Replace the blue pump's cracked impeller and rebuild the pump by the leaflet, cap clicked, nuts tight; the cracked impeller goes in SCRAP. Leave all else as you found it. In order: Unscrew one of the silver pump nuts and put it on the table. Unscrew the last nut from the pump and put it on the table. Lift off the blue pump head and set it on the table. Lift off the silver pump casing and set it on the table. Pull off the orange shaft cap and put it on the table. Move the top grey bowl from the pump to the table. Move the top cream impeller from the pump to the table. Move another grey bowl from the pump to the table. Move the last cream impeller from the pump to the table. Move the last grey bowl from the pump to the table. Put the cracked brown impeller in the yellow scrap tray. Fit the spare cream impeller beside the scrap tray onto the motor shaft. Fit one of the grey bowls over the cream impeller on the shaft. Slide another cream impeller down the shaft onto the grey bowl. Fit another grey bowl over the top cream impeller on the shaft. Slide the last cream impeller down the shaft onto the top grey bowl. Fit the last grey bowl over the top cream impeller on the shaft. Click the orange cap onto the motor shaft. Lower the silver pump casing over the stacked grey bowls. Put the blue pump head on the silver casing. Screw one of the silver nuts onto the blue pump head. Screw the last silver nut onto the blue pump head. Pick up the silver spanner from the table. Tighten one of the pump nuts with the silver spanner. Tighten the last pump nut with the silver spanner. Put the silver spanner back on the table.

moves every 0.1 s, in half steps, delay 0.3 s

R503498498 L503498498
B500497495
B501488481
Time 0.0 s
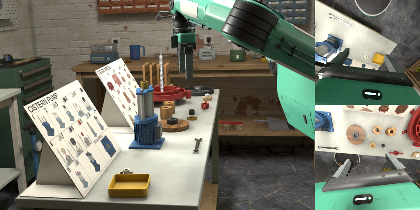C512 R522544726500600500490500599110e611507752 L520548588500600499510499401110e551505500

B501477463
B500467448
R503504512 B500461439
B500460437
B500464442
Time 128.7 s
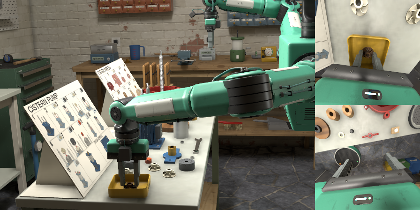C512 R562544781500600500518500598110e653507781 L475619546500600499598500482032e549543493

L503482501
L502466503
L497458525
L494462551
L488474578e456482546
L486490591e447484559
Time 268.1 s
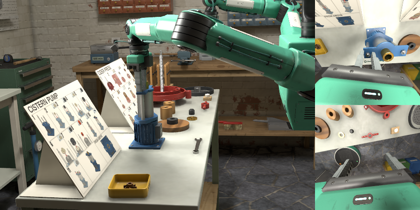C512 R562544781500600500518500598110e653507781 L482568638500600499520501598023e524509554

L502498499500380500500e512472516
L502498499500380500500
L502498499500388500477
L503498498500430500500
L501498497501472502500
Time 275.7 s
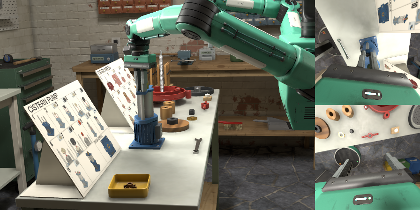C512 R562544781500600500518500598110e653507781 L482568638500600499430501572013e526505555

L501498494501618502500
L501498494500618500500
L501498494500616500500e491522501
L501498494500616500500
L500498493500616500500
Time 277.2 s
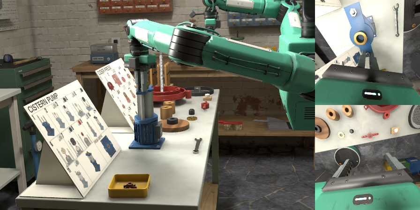C512 R562544781500600500518500598110e653507781 L483568638500600500565500424012e520522552

L499498491498608501500
L499498491498570501500
L499498491500528500500
hold
L499498491498502501500
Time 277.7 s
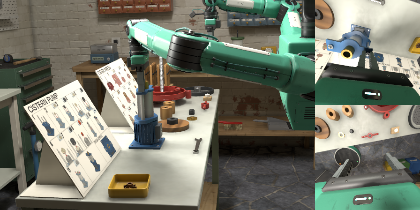C512 R562544781500600500518500598110e653507781 L482568638500600500472500404012e519526552

L500498493498502501512
hold
hold
hold
L502496499
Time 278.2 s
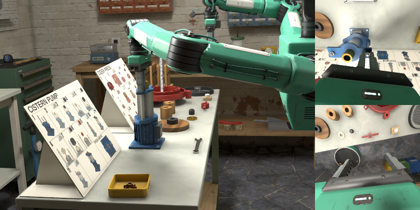C512 R562544781500600500518500598110e653507781 L482568638500600500467500406024e519526552

L502482499
L503466498500498500500
L512444497500490500500
L526436496500476500500
L555460494500446500500
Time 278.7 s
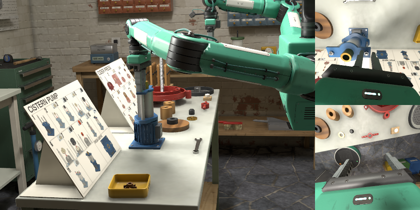C512 R562544781500600500518500598110e653507781 L482566638500600500466499406024e519524552

L580500492500420500500e512478471
L587536493500412500500
L583556493500414500500
L574574494502424499500
L567582494502432499500
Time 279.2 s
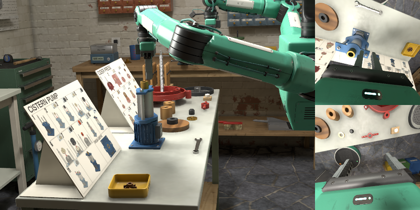C512 R562544781500600500518500598110e653507781 L495559637499600499511499401024e522518548

L561586495502438499500e497518488
L558588494500442500500
L553590495500446500500
L549592495502448499500
L549592495502450499500
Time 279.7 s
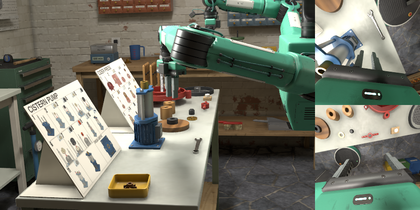C512 R562544781500600500518500598110e653507781 L513579636499600499568500427024e522522543

L549592495500452500500e489534512
L545584496501456502500e491528515
L538572497503462501500e491530513
L528552496502472499500e493528511
L520534497500480500500e494516506
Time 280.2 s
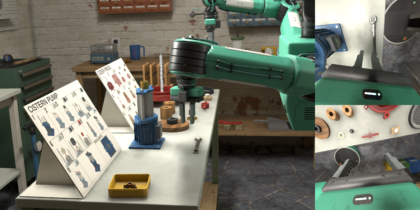C512 R562544781500600500518500598110e653507781 L526604636500600499594500465024e519530545

L511518495
hold
L502498499
hold
hold
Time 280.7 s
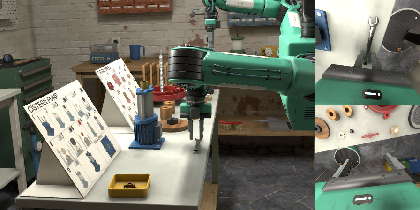C512 R562544781500600500518500598110e653507781 L531615635499600499599500484024e518534547

hold
L503510498
L506522499500498500500
L506528499
L502528499
L501524497
L501518497
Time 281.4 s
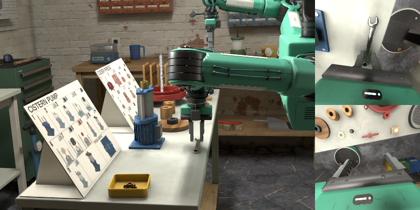C512 R562544781500600500518500598110e653507781 L532618636500600499599500484024e518536548

hold
hold
hold
L502500499502500499476
hold
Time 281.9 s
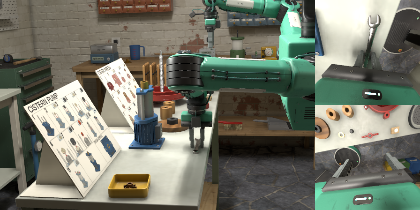C512 R562544781500600500518500598110e653507781 L531622636500600499599500484024e517539548

hold
L502498496
hold
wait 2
L502482499
L500462500501498502500
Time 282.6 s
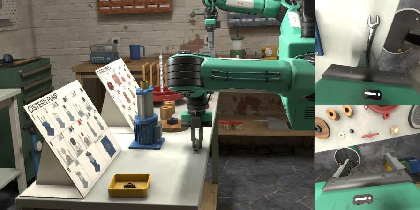C512 R562544781500600500518500598110e653507781 L532623635500600500599500484012e517539548

L496436500501488502500
L492418503500476500500e510450496
L485404507500462500500
L480396510500450500500
L476394510500444500500
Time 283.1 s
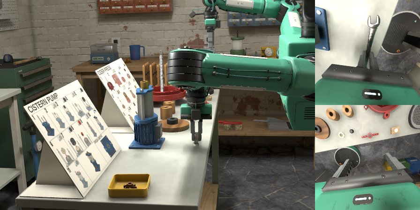C512 R562544781500600500518500598110e653507781 L530611636500600500600500493012e519532547

L476396510500444500500
L478396509500446500500
L479396511500446500500e520440509
L479396511500446500500e521440511
L477398512500442500500e522444512
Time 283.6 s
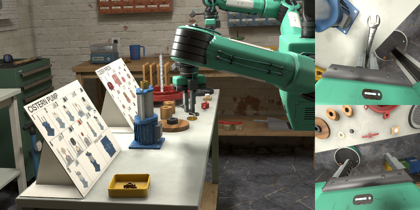C512 R562544781500600500518500598110e653507781 L524584639499600499591501541012e523517547

L471412514502426499500e521448518
L464430518500412500500
L458454519500404500500
L456474520501400502500
L457490522501400502500
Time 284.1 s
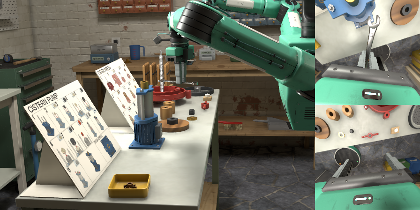C512 R562544781500600500518500598110e653507781 L516560643500600499550500587012e528503551

L459496521501402502500e510476539
L466512517500416500500
L472526513500434500500
L487536506500462500500
L496532500
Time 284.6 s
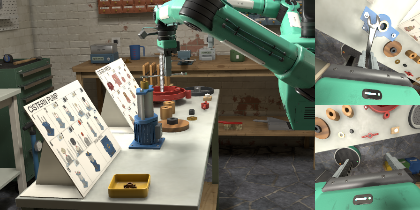C512 R562544781500600500518500598110e653507781 L505558649500600499465501594012e531496559

L501518497501498502500
hold
hold
hold
L513504506
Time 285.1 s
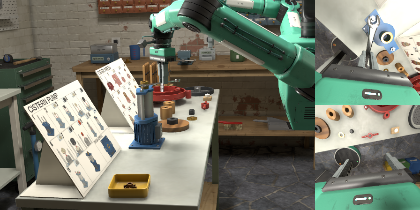C512 R562544781500600500518500598110e653507781 L502564650500600500450500586012e529498561

L523512514
L516518511
L506518501
L495512492
L490504485
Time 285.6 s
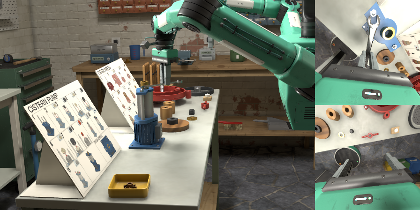C512 R562544781500600500518500598110e653507781 L505567652500600500450500587012e529498563

L487498482
L486496481
L492496486500500500500
hold
hold
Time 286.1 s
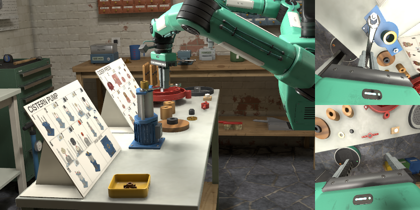C512 R562544781500600500518500598110e653507781 L502569650500600500450500587012e528500560

hold
L506498487498510501500
L510498478498522501500
L512498466500534500500
L513498457500544500500
L510498444500556500500
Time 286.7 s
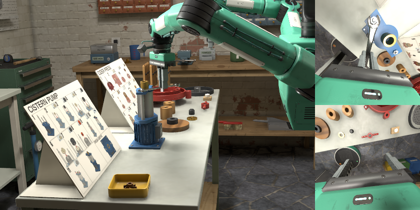C512 R562544781500600500518500598110e653507781 L503569648500600499455500589012e528500558

L506498435498566501500e501516445
L496498429498570501500e503518444
L489498429497570502500
L477498429497570502500
L469498432497572502500
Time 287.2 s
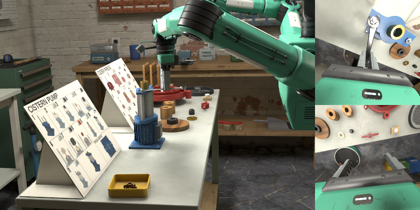C512 R562544781500600500518500598110e654507781 L505569638500600501503499600012e529504545

L459498434497572502500
L450498439498572504500
L443498446496570505500e500518481
L435498453496570505500e497514492
L429498462497570507500
